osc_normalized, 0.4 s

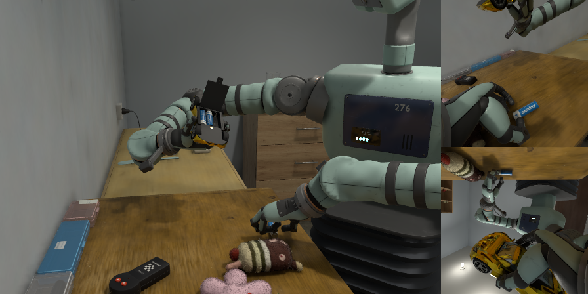R 389 -288 219, 28 68 67, -73 61 -32, 55, tips 11 4 104, 16 72 105, 2 72 105. L 373 -136 11, -37 -29 -88, -62 78 0, 18, tips 14 -18 91, 14 -60 92, 5 -37 62. Camera 1019 190 397, -78 -56 -27, -58 81 0

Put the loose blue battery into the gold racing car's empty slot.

[0.000, 0.000, 0.000, 0.000, 0.000, 0.000, 0.00, 0.000, 0.000, 0.000, 0.000, 0.000, 0.000, 0.000, 0.000, 0.000, -0.016, -0.009, -0.063, -0.005, -0.003, -0.010, 0.57, 0.000, 0.000, 0.000, 0.000, 0.000, 0.000, 0.000, 0.000, 0.000]
